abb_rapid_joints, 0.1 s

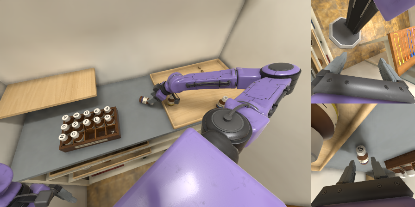R joints 75 101 81 131 -99 -37 17, 434 -338 68, 54 29 -79, -46 89 1, 46. L joints 167 0 10 139 22 -68 66, 239 200 165, -50 1 -86, -54 77 32, 94. Torso joints 737. Base. Head -44 55. Camera 101 -50 642, 41 -40 -82, -69 -72 0
T_ROB_R: MoveAbsJ [74.6,101.4,80.8,130.7,-98.9,-37.2,16.8], vmax, fine, tool0;
T_ROB_R: g_MoveTo 46.4;
T_ROB_L: MoveAbsJ [166.6,0.0,10.0,138.9,21.6,-67.7,65.8], vmax, fine, tool0;
T_ROB_L: g_MoveTo 94.0;
Set_torso [736.9];
Set_base [0.0,0.0,0.0];
Set_head [-44.0,55.2];

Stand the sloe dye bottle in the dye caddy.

T_ROB_R: MoveAbsJ [73.1,98.6,76.9,128.2,-107.4,-32.1,19.9], vmax, fine, tool0;
Set_base [0.0,0.1,0.0];
